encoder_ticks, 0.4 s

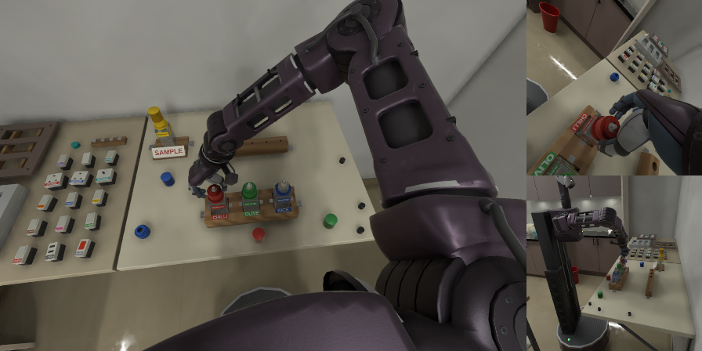R joints 101 21 -130 106 87 -28 5, 423 10 144, -4 -21 -98, 19 96 -21, 44, tips 13 11 105, 20 67 105, 6 67 105, -8 34 55, -18 33 50. Torso joints 769. Base. Head -19 58. Camera 117 -22 656, 51 -17 -84, -32 -95 0
3193,2285,571,3257,3040,1730,2108,44,13,11,105,20,67,105,6,67,105,-8,34,55,-18,33,50,769,0,0,2048,1836,2703

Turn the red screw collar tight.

3043,2303,783,3117,3295,1435,1341,44,13,10,105,20,67,105,6,67,105,-8,34,55,-18,33,49,770,0,0,2048,1838,2703
